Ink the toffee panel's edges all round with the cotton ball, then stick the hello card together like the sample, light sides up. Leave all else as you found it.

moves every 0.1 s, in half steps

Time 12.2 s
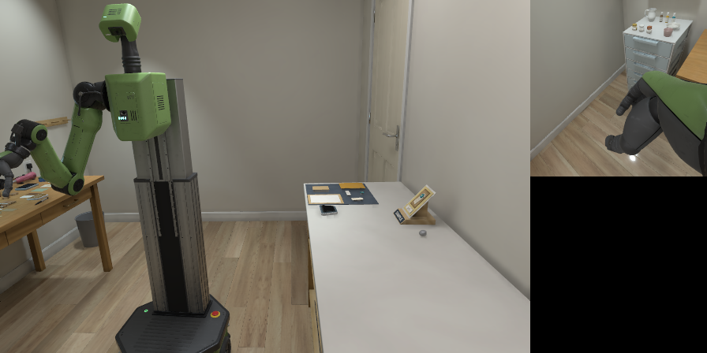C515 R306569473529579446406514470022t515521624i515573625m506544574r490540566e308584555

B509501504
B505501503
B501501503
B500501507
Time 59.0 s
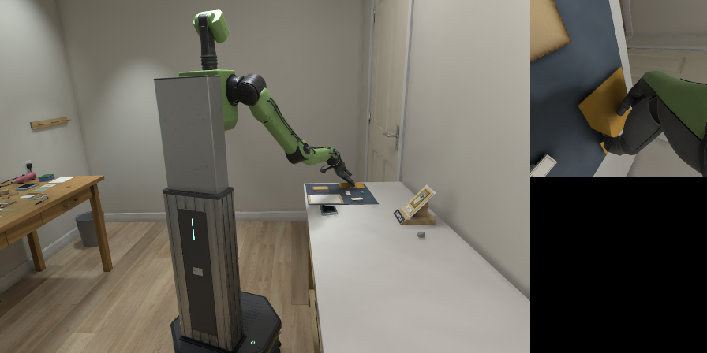C515 R611633673569567474507530595025t515519625i515572625m506544569r490541560e535574608

R501500507474506517500
R503500506479506518500t501505499i501497500
R501502504483506517500
R500502503487508515500t500504499i501498500
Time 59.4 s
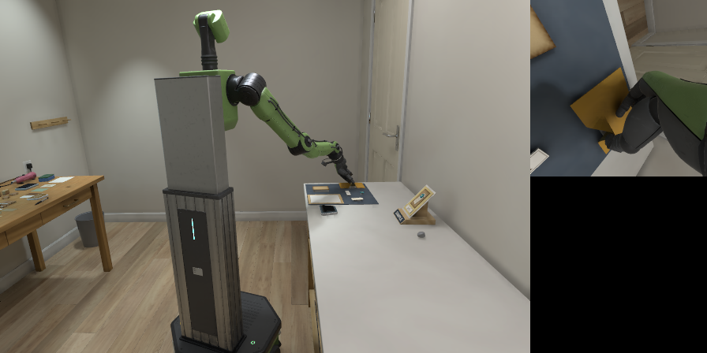C515 R611632674561569462507543590019t516523624i515569625m506544569r490541560e538567619

R501502501489506514500i500498500
R500502500491504508500t499502500
R499502499496502504500t500502500
hold
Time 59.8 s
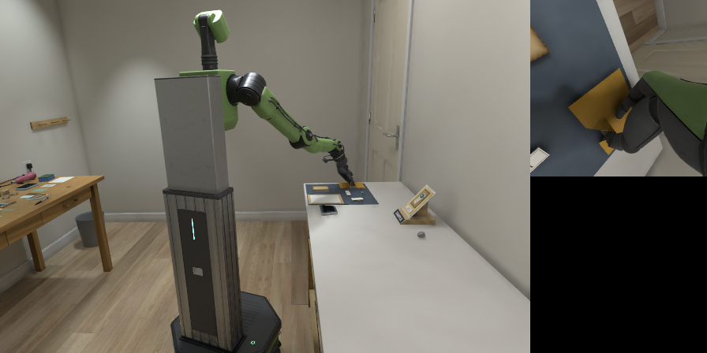C515 R611632675554571455506549587014t515526624i515566624m506544568r490541560e540562625

Rt500500501i500502500r500500501
R500502497t500501500i500499500m500500501
R500504497507508499500t500506499i501495499
R501504496514516497500t501510498i502491499m500500498r500501498
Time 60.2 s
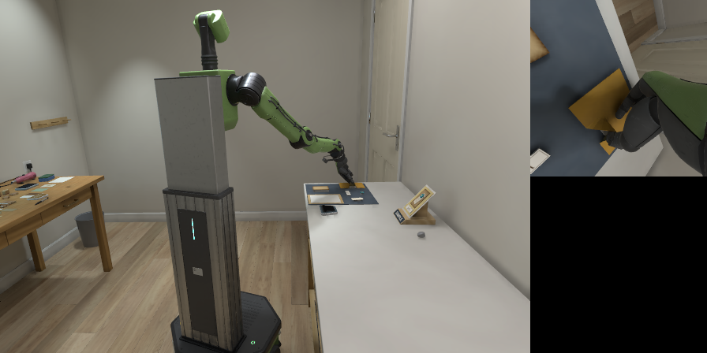C515 R611633675553572456509548588011t515528624i515565624m506544569r490541561e539562625

R501504496516518496500i501492499m500500497
R503502497516514496500i500496499m500500497r500501497
R501500499514510494500t499499501i499501501m500501497r500501497
R499502499513508496500t499496502i499504502m500500508r500498507
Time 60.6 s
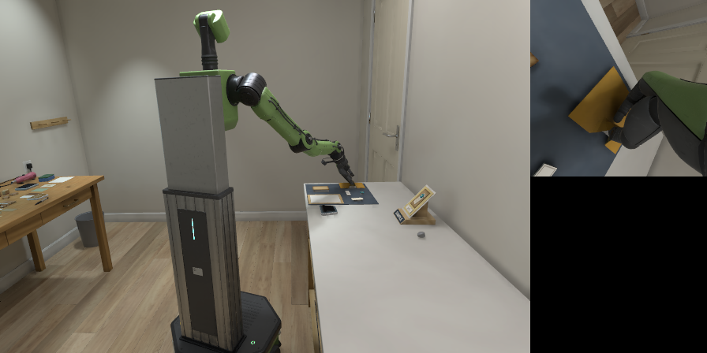C515 R611633674550576459519537591001t516535622i516558623m506544565r490543558e539566620

R499502499509504497500t499499502i499502502
R499502499504502499500t500502501i500500502
Rt500505500i500499501
Rt500505500i501497501
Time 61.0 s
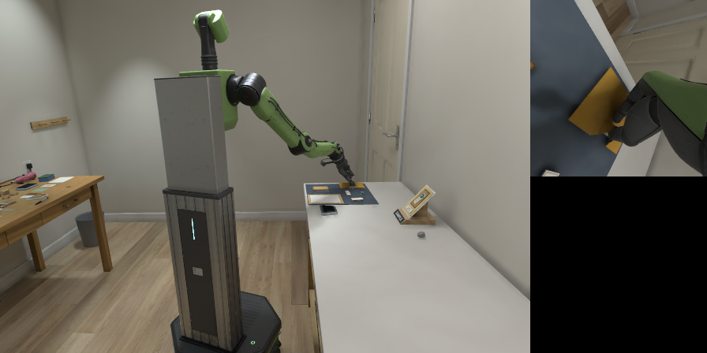C515 R611633674551577461522532592001t515535624i516558625m507543574r490540566e538568618

R500500500500500500500t500505500i501496500
Rt500504500i501495500
Rt499504500i500495500
Rt500502499i500498499
